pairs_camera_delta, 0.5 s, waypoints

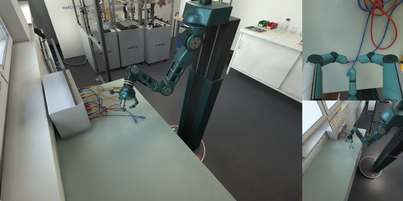R -157 51 1035, -13 85 51, 27 -47 84, 33, tips 0 -25 137, 22 13 137, -22 12 136. Base. Camera 792, 2 -76 -64

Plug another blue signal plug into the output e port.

position x=+54 y=+63 z=+7 rotation rx=+9.9 ry=-5.5 rz=-11.7 thumb thumb_x=+0 thumb_y=+0 thumb_z=+0 index index_x=+0 index_y=+0 index_z=+0 middle middle_x=+0 middle_y=+0 middle_z=+0 | base forward=+0 left=+0 turn_left=+0.0
